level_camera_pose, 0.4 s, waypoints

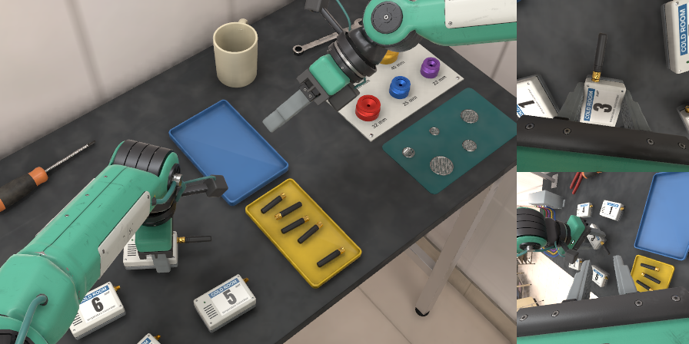R 25 735 593, -72 64 -25, 30 62 72, 30. L -148 906 477, 0 100 0, 6 0 -100, 49. Camera 1788, 0 83 56, 100 0 0
R506684398428564475530562572030 L463726369500600500506500400049

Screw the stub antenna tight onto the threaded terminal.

L463730369499600500506500400036
